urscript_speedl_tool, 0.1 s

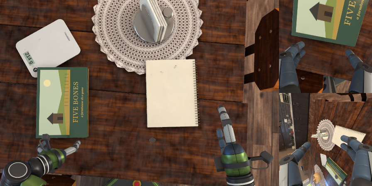R 230 704 11, -1 61 79, 28 77 -58, 79, tips 0 -48 146, 12 47 147, -12 48 146. L -280 990 -67, -3 95 30, 99 -1 10, 108, tips 0 63 146, 12 -62 147, -12 -62 147. Camera 1056, 1 99 13, 100 -1 0

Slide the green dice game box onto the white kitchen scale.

speedl(in_tool([0.000, 0.000, 0.000, 0.00, 0.00, 0.00]), a=5) # right
rq_move(95) # right
set_thumb([0.000, 0.000, 0.000]) # right
set_index([0.000, 0.000, 0.000]) # right
set_middle([0.000, 0.000, 0.000]) # right
speedl(in_tool([0.000, 0.000, 0.000, 0.00, 0.00, 0.00]), a=5) # left
rq_move(35) # left
set_thumb([0.000, 0.000, 0.000]) # left
set_index([0.000, 0.000, 0.000]) # left
set_middle([0.000, 0.000, 0.000]) # left
